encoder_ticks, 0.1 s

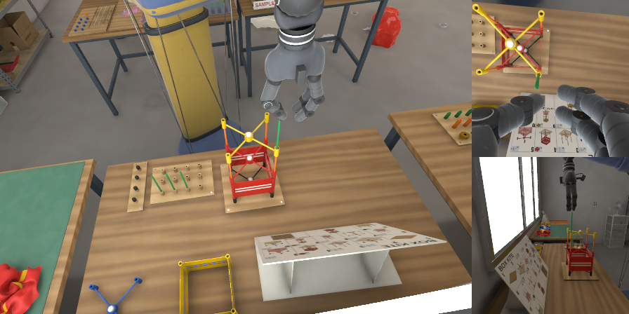R joints 108 25 -114 91 -70 19 90, 832 -90 455, -3 9 -100, 41 91 7, 14, tips 0 -19 177, 15 18 178, -15 17 178. Torso joints 884. Base. Camera 1150 -404 869, -54 27 -80, 53 85 -7
3277,2338,754,3088,1255,2265,3078,14,0,-19,177,15,18,178,-15,17,178,884,0,0,2048

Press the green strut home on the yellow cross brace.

3276,2338,756,3094,1255,2262,3082,14,0,-20,176,15,18,178,-15,17,178,884,0,0,2048
